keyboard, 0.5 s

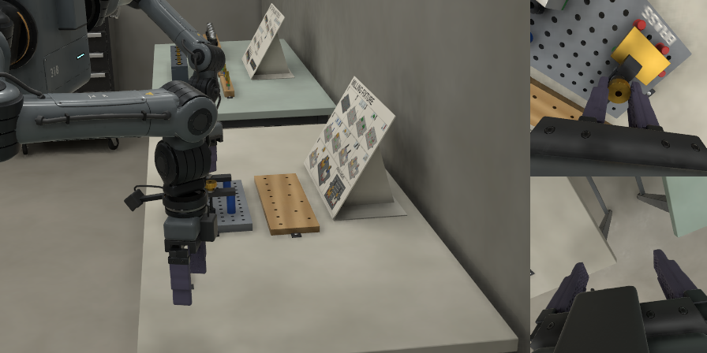R -132 594 1098, 0 100 0, -14 0 -99, 94. L -168 698 1929, 0 100 0, -60 0 80, 30. Base. Camera 793, -1 35 93, 100 2 0

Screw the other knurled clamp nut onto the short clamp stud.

L> f6 x29
